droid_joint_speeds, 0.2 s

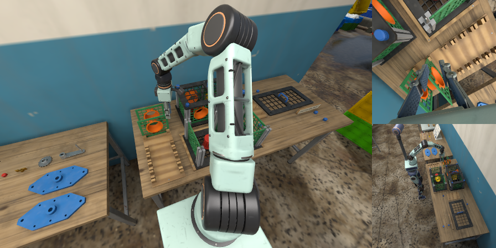R joints 25 45 37 93 -32 54 -45, 565 5 231, -1 0 -100, -93 37 1, 30. Torso joints 448. Base. Head -20 50. Camera -8 109 820, 60 -22 -77, -34 -94 0

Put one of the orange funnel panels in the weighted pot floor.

[-0.49, 0.44, 0.12, -0.60, -0.22, 0.27, -0.54, 0.78, 0.000, 0.000, 0.000, 0.00, 0.00, 0.00]
